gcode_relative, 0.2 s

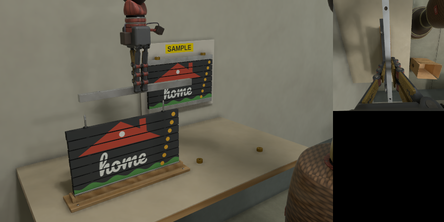R 651 145 353, 0 0 -100, -94 33 0, 15. Base. Camera 20 820 538, 59 -76 -29, -80 -61 -2

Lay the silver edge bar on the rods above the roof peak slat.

G91 G1 X3.2 Y3.9 Z-1.4 A0.1 B-0.4 C0.1 S0.0
